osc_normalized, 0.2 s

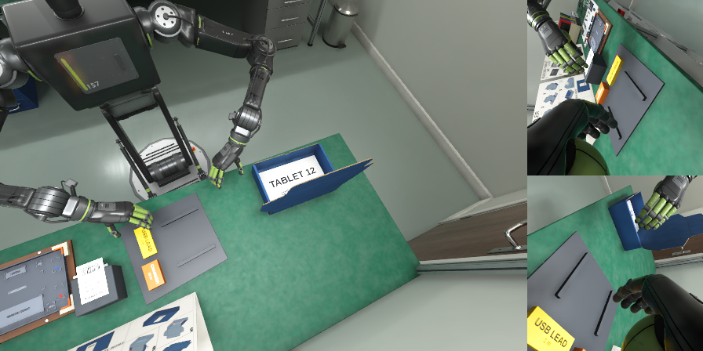R 494 -144 951, 49 -3 -87, 7 100 0, 80, tips 14 -1 124, 21 94 125, 4 94 126, -12 94 122, -27 96 106. L 483 195 951, 50 -3 -87, 6 100 0, 76, tips 15 -1 125, 21 -92 125, 4 -93 125, -12 -93 122, -27 -95 107. Base. Camera 779 65 1740, -28 28 -92, 51 85 10

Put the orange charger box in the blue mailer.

[-0.002, 0.000, 0.001, 0.000, 0.000, 0.000, -0.66, 0.000, 0.000, 0.000, 0.000, 0.000, 0.000, 0.000, 0.000, 0.000, 0.000, 0.000, 0.000, 0.000, 0.000, 0.000, -0.002, 0.000, 0.001, 0.000, 0.000, 0.000, -0.59, 0.000, 0.000, 0.000, 0.000, 0.000, 0.000, 0.000, 0.000, 0.000, 0.000, 0.000, 0.000, 0.000, 0.000, 0.000, 0.015, -0.068, 0.006]
